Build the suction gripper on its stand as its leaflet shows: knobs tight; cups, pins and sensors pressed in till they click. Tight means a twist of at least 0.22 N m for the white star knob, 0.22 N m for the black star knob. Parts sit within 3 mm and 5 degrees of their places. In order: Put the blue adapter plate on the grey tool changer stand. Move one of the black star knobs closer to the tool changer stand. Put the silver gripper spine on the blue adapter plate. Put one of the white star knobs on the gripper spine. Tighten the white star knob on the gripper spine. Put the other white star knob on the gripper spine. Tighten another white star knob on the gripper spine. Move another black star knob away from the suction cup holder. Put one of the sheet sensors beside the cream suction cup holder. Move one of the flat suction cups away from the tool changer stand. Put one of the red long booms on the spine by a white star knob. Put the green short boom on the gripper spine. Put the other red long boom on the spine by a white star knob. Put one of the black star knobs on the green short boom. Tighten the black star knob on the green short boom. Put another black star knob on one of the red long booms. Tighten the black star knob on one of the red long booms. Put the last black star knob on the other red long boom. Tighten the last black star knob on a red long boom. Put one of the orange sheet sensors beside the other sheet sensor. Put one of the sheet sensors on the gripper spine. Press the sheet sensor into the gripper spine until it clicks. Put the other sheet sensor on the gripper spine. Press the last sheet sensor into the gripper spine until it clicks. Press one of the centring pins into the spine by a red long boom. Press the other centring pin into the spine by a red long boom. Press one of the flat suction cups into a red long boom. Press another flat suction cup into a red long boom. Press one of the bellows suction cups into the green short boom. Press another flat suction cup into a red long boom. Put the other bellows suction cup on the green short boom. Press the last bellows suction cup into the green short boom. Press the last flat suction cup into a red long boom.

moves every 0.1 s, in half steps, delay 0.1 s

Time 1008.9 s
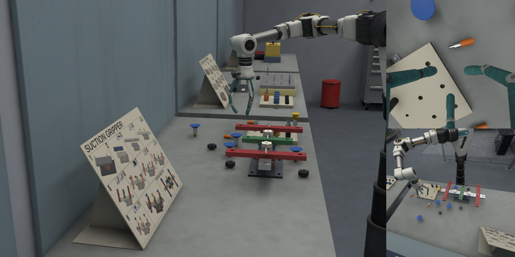C516 R555624740499600498465502594054t500467700i529516699m471516699e633534781

R414528396502462501500
R414528396502462501500
R416528397501464503500
R418528397501464503500
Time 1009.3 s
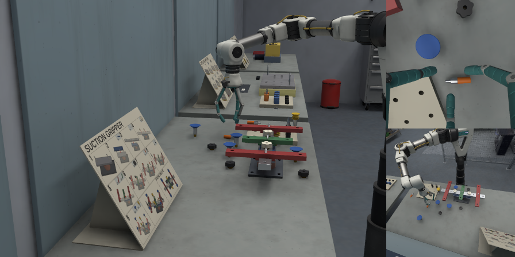C516 R540630723500600499445501584054t500467700i529516699m471516699e613535770

R420530401501464503500
R424532407500464500500e418520409
R441534427500468500500
R457530447501476503500
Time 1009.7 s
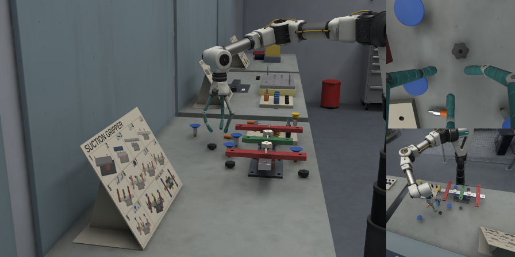C516 R526635707501600499429501570054t500467700i529516699m471516699e598539755

R479520471501486503500
hold
hold
hold
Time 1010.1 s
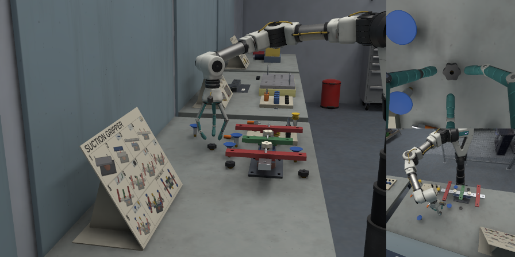C516 R520640700501600499422501562054t500467700i529516699m471516699e592541747

hold
hold
hold
R504496500
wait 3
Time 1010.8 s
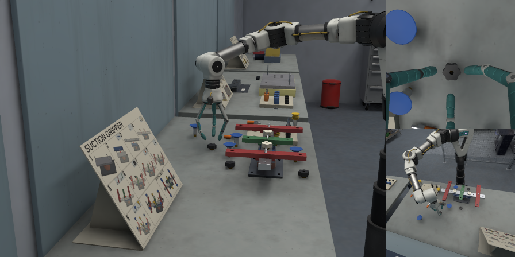C516 R520640700500600499422501562054t500467700i529516699m471516699e592541748

R501518498500498500500
R497540496502496501500
R500554496
R500552496
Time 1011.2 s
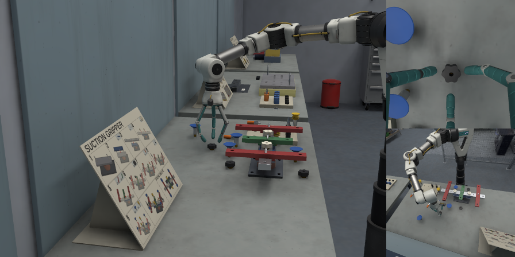C516 R520644700500600499421500561054t500467700i529516699m471516699e591542747

R502534496
R503516499
hold
hold
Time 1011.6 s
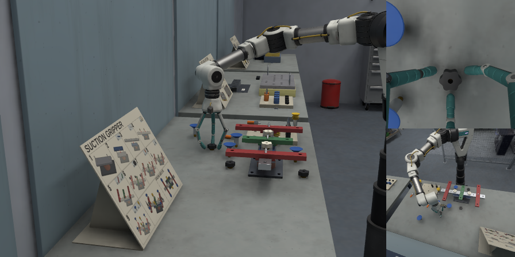C516 R519650700500600500421500561054t500467700i529516699m471516699e591545745

hold
Rt500506500i495497500m505497500
Rt500511500i490495500m509495500
Rt500512500i490494500m510494500
Rt500506500i495497500m505497500
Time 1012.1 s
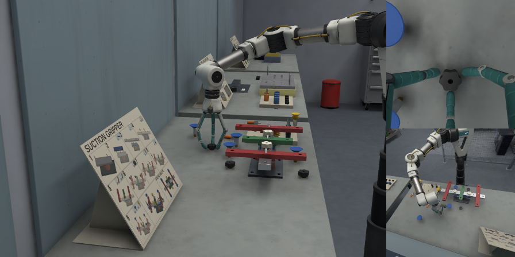C516 R519650700500600500421500561038t500475700i522513700m477513699e591545745

Rt500512496i485491495m515492495
Rt500528489i465480484m534480484
Rt500534486i458476478m541476479
Rt500532487
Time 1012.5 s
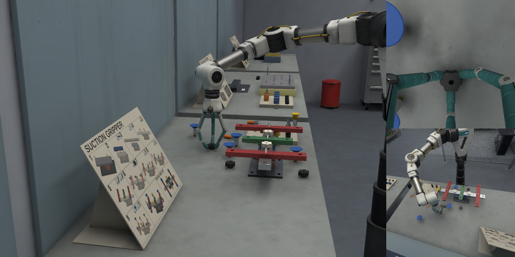C516 R519650700500600500421500561027t500481698i517511699m483510698e591545745

R503486499i460475478m540476479
R503466499t500530488
R503450499
R504444497
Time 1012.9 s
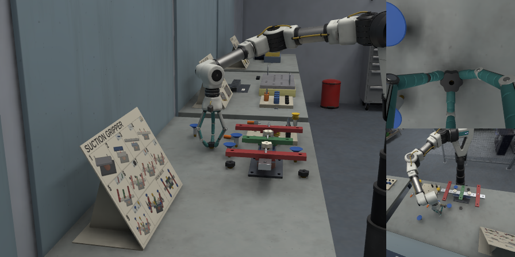C516 R519647700500600500421500561026t500482698i517511699m483510698e591545745

R503456499
R504472497
hold
hold
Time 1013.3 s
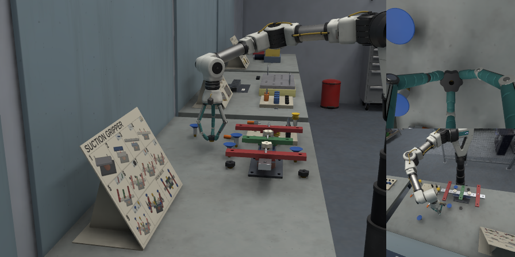C516 R519641700500600500421500561026t500482698i517511699m483510698e591542747

hold
R505470496500484500500
R507442490500466500500
R521414468497442501500
R538406443497426501500
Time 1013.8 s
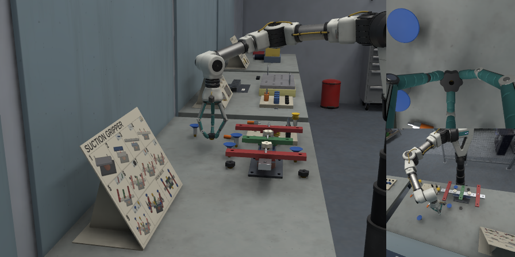C516 R520637699500600500416500555026t500482698i517511699m483510698e592540748

R555418418497420501500
R567434399500420500500t500532487i457473476m543475477e495474493
R574452390500422500500t500534486i455472474m546474475e487478482
R579462388500424500500e484480478
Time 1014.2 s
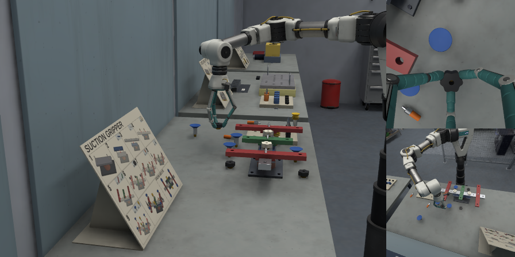C516 R527624688499600498401500515026t500482698i517511699m483510698e592535749

R585468391498428499500
R590468393497428501500
R596466396497428501500
R598468400497428501500
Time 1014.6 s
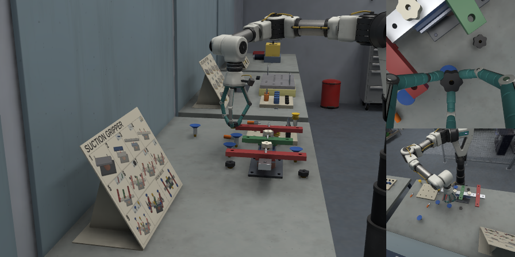C516 R540618670499600498404499472026t500482698i518510699m484511698e589532745

R599472407499430502500
R593476415499432502500
R577488432499440502500
R557500450498452499500
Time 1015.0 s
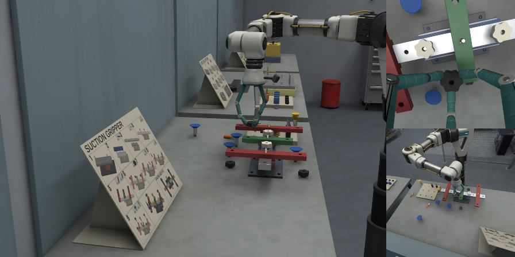C516 R556614654499600497423497436026t500482698i518510699m484511698e586531739

R534506473498470499500i453473474m544473475
hold
R507500495
hold
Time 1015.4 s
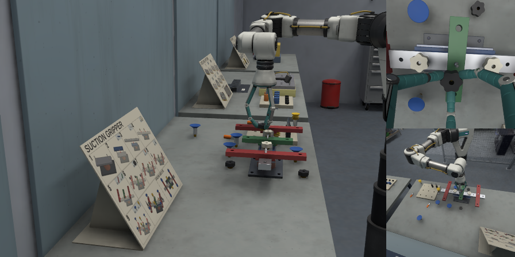C516 R563614647500600496439497421026t500482698i517511699m483510698e584531736

hold
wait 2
R513500491
R522504484
R526506480499500502500
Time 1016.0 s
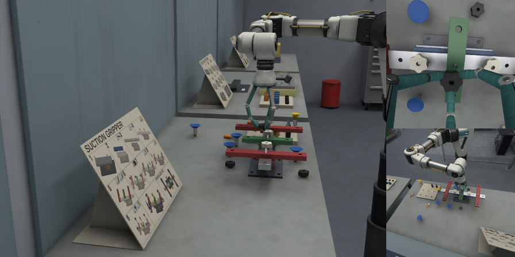C516 R564614647500600496439496421026t500482698i517511699m483510698e584531736

R522506482i454472473m546474474
R515506488e498498495
R510506494
R505508496
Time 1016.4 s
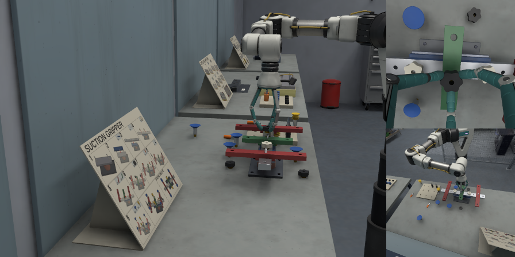C516 R567616644499600495439496421026t500482698i517511699m483510698e583532734

R504510497
R503510499
R501510498
hold
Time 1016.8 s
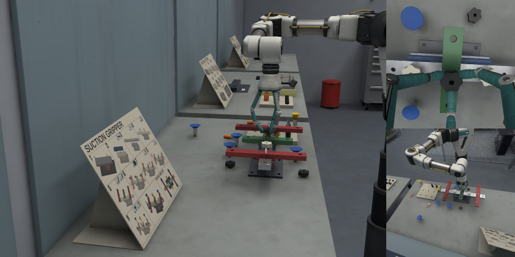C516 R567618644499600495439496421026t500482698i517511699m483511698e583532734

hold
hold
hold
R502502496505500498500
R501508494511506496500
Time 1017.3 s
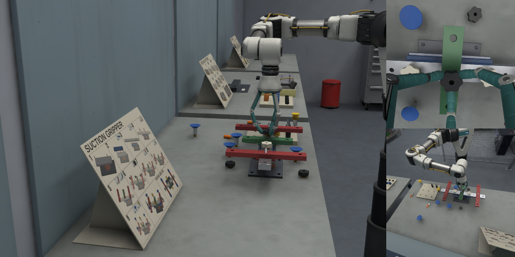C516 R567619644499600495439496421026t500482698i517511699m483510698e583533734

R501508494511544496500
R503504495505586498500
R504500497502618501500t500536485i451473471m547472473
R504500497501632503500t500541482i446471466m551469468e503502508
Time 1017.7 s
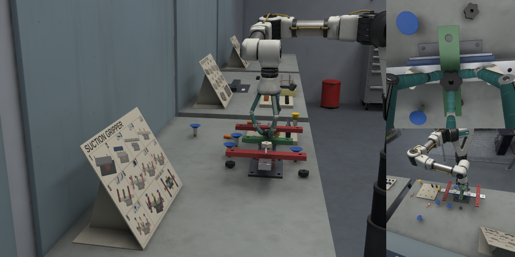C516 R567620644501600500425501434026t500481698i518510698m484510698e582533730

R501500498501638503500t500542481i444469463m553468465
R501500498499638502500
R501500498499638502500t500542480
R501500498500638500500e502500505
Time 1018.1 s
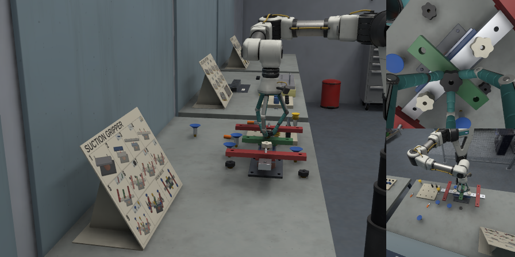C516 R567620644499600500400499505026t500482698i517510698m483510698e582533730

R501500498500640500500
R501500498500640500500
R500500500501638503500
R502500501501638503500
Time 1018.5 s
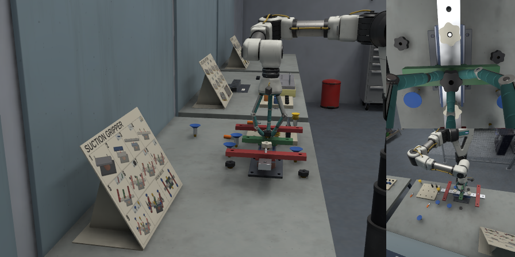C516 R567620644499600500434500575026t500482698i517510698m483510698e582533730

R502500501501638503500
R502500501499638502500e502502501
R502500501499638502500
R502500501499638502500
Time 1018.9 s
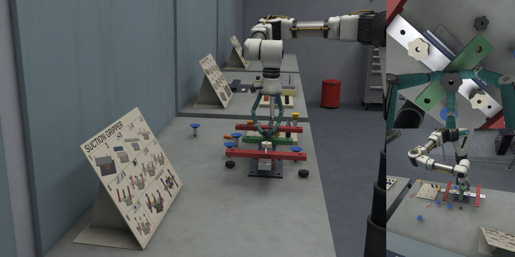C516 R567620643499600501507499600026t500482698i517510698m483510698e581534730

R502500501500640500500
R502500501500640500500
R502500501502638501500e500506500
R504500502501638503500
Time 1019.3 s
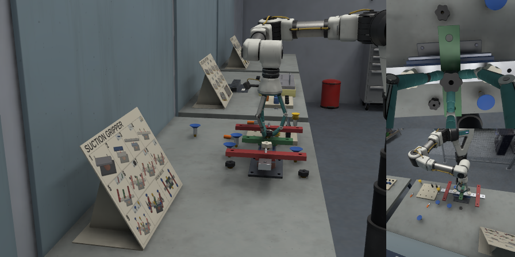C516 R567620643499600501576500564026t500482698i517510698m483510698e581535729

R504498500501638503500
R504498500501638503500e501504503
R504500500500638500500
R504500500500638500500
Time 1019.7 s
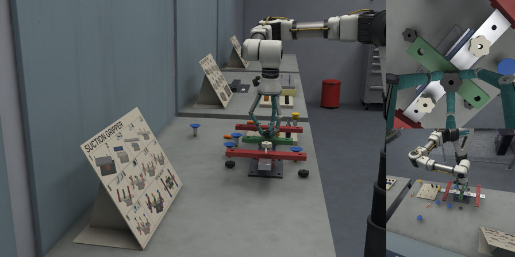C516 R567620644500600501600501491026t500482698i517510698m483510698e581536729

R504498500500638500500e503506504
R504498500502638501500
R504500500502638501500
R505500498501632503500
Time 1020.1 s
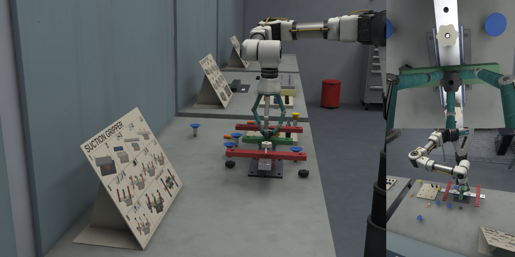C516 R567620644501600501563500422026t500482698i517510698m483510698e582537730

R504498497501594503500e502504505
R504498497500552500500
hold
hold
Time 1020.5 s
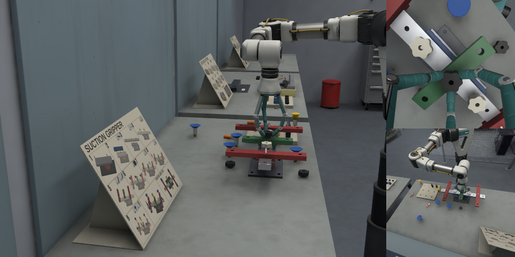C516 R567620644501600501509501400026t500482698i517510698m483510698e582538730

hold
R504498497502500501500
hold
hold
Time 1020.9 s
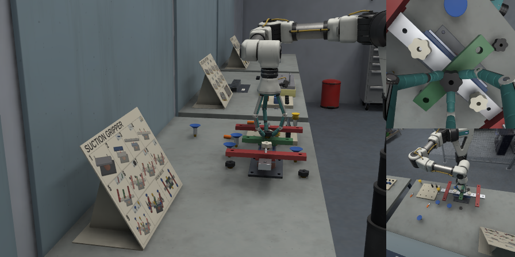C516 R567620644501600501506501400026t500482698i517510698m483510698e582538730

R504498497500498500500t500522493i469483486m530482487
Rt500501500i500500501m500500501
Rt500499500i501500500m499500500
R503500499502492501500t500499500i501501500m499501500
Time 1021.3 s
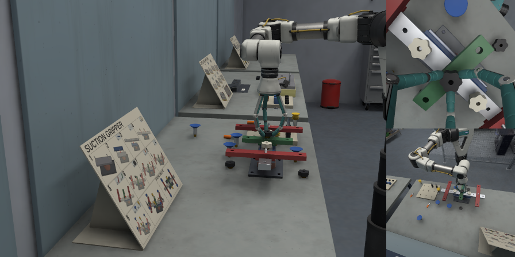C516 R567620644501600500507500400029t500480698i518511699m482510699e582538730

R503500499502454501500t500499499i501501499m499501499
R503498499500412500500t500498500i502501500m499501500
R504498497501378498500t500497500i503501500m498502500e500490504
R503496499501364498500t500497500m498502500
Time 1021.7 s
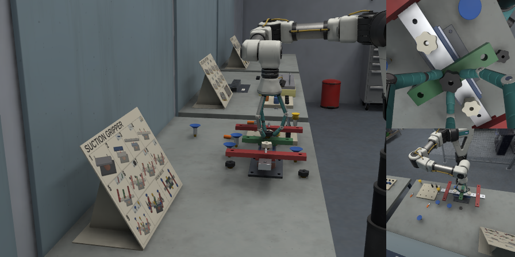C516 R567620644501600501536501407034t500477698i520512699m479512699e582538730

R504498497501358498500
R504496497501356498500
R503496499500356500500t500499500i501501500m499500500
R503496499500356500500t500498501i502501501e502490505
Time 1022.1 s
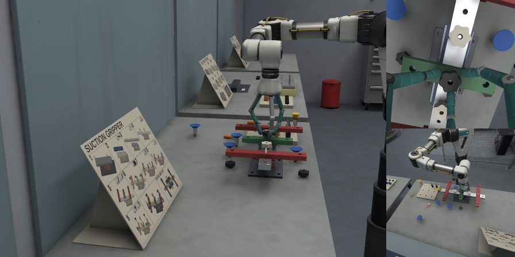C516 R567620644500600502593500462038t500475698i522513699m478513698e581536729

R503496499500356500500t500498501m498501501
R503498499501356498500t500498501
R504498497501356498500i501500500
R501498498501356498500
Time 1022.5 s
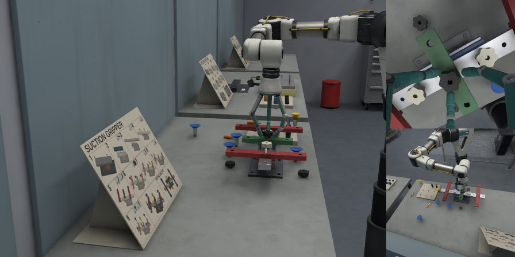C516 R567620644499600502590500543043t500472699i524514700m476514699e581535729

R503498499498356499500
R503496499498356499500e504494509
R503496499500356500500
R503496499500356500500
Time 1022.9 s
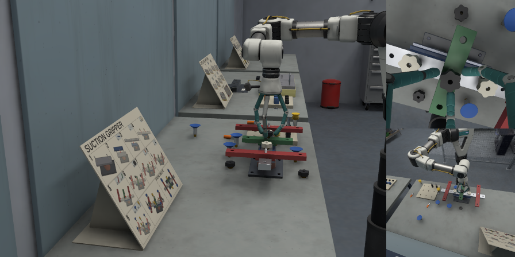C516 R567620644499600501529500596043t500472699i525514700m476514699e582535730

R503498499501356498500
R503498499501358498500
R503498499501358498500e502492505
R503496499501356498500
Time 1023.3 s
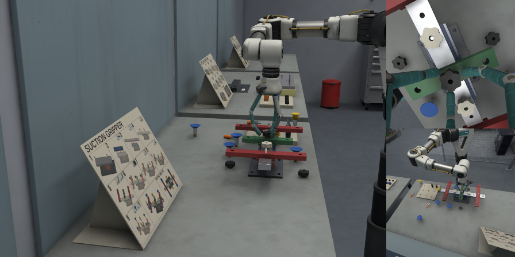C516 R567620644499600500450499586043t500472699i525514700m476514699e582534730

R501496498500356500500
R502496496500356500500
R501498498501356498500
R503498499501356498500
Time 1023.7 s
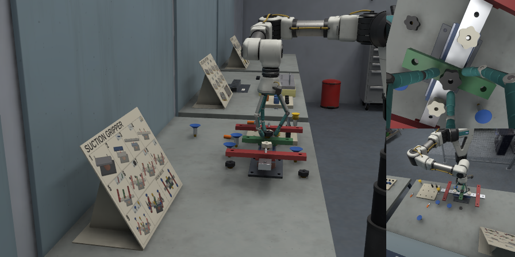C516 R567620644499600500402499521043t500472699i525514700m476514699e582533730

R503498499501356498500e501496503
R504496497501364498500
R504496497500402500500
hold
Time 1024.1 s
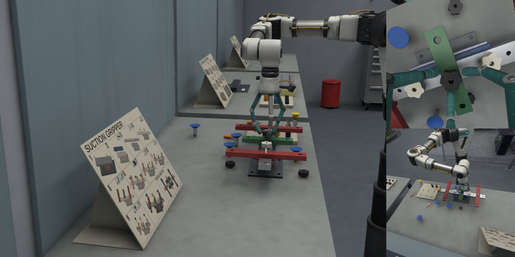C516 R567620644500600500417500444043t500472699i525514700m476514699e582533730

R503498499500480500500
hold
hold
hold
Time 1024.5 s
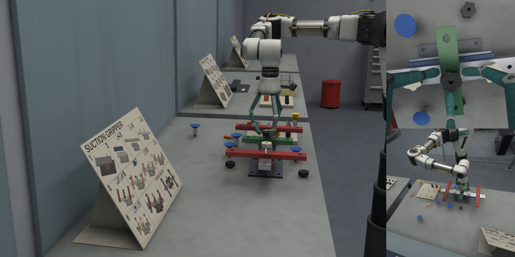C516 R567620644500600500426500432043t500472699i525514700m476514699e581532730

R501498498500502500500t500505500i495497500m505497500
R501498498500510500500t500510500i490495500m509495500
R504498497500548500500t500505499i493496498m507496498
R504498497500590500500t500500501i499500500m501499500
R503498499499622502500t500505499i492496498m506496498
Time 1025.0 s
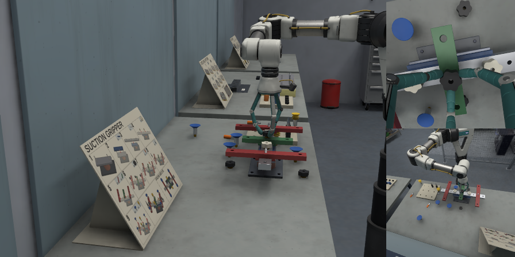C516 R567620644500600500417500444031t500478699i519510699m482511699e581533730

R503498499499636502500t500515496i481490494m518489494e503500504
R503498499499642502500t500523491i471484488m528483488
R503498499501644503500t500524491i469483486m529482487
R503498499501644503500t500519493i473486489m524484490
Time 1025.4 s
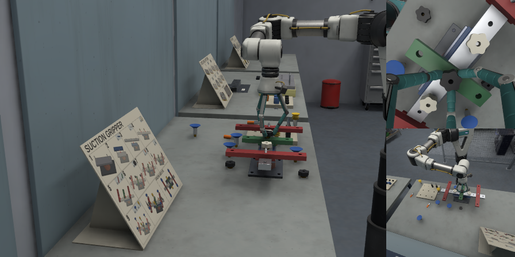C516 R567620644500600500401500517028t500480699i518510699m483511699e582533730

R503496499499644502500t500515496i478489492m519487493
R503496499499644502500e502500505
R503496499499644502500
R503498499500644500500t500516495
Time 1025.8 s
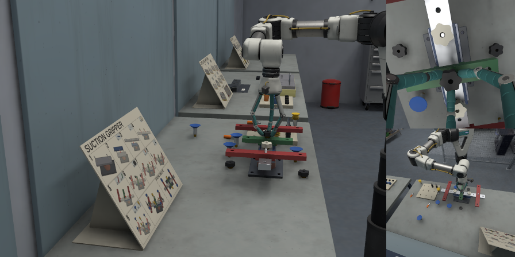C516 R567620644499600500446499584028t500479699i518509699m483510699e582534730

R501498498500644500500t500519494i475488490m522486491
R503498499499644502500t500516495i478489492m520488492
R503498499501644503500e501502503
R503498499501644503500
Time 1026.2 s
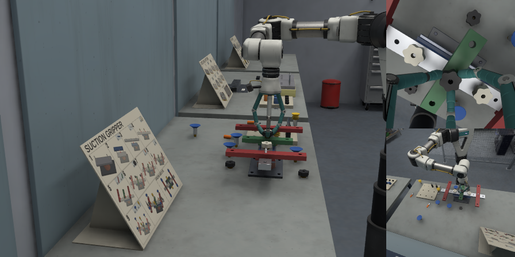C516 R567620644499600500525500597028t500479699i518510699m483510699e582534730

R501498498502644501500
R503498499500644500500
R503498499499644502500e502502505
R503498499501644503500
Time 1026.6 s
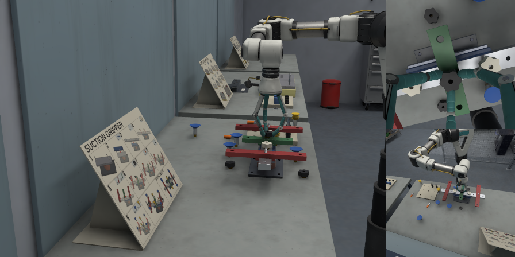C516 R567620644500600501588500547028t500479699i518510699m483511699e581535729

R503496499501644503500
R503498499502644501500t500518495i476487491m523486491
R502498501500644500500t500516495i478489492m520487492
R502498501499644502500
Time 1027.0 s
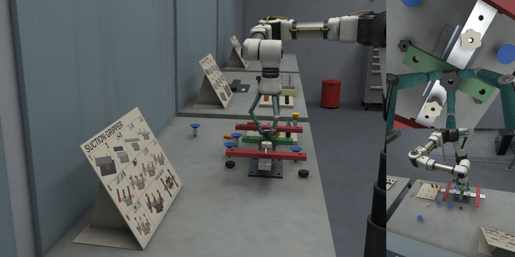C516 R567620644500600502594501466028t500480699i518510699m483511699e581536729

R503498499499644502500e504502506
R503498499501644503500t500517494i476486490m524486490
R503498499502636501500t500520494i473484489m527484489
R503498499500598500500t500515496i479488492m521487492
